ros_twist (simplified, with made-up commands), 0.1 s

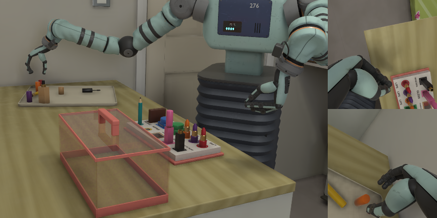R 236 -803 889, 0 0 -100, 21 -98 0, 43, tips 13 11 105, 20 67 106, 6 67 105. L 621 115 957, -9 -88 -47, -4 -47 88, 0, tips 10 -34 103, 18 -38 104, 3 -42 105. Base. Camera 1553 234 1195, -91 -33 -27, -35 94 4

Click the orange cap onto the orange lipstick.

right_twist: {linear: {x: 0.000, y: 0.006, z: -0.095}, angular: {x: 0.00, y: 0.00, z: 0.00}}
right_gripper: {position: 0.038}
right_thumb: {thumb_x: -0.001, thumb_y: 0.040, thumb_z: -0.001}
right_index: {index_x: 0.000, index_y: -0.031, index_z: 0.005}
right_middle: {middle_x: 0.000, middle_y: -0.039, middle_z: 0.000}
left_twist: {linear: {x: 0.000, y: 0.000, z: 0.000}, angular: {x: 0.00, y: 0.00, z: 0.00}}
left_gripper: {position: 0.000}
left_thumb: {thumb_x: 0.000, thumb_y: 0.000, thumb_z: 0.000}
left_index: {index_x: 0.000, index_y: 0.000, index_z: 0.000}
left_middle: {middle_x: 0.000, middle_y: 0.000, middle_z: 0.000}
cmd_vel: {linear: {x: 0.000, y: 0.000}, angular: {z: 0.00}}
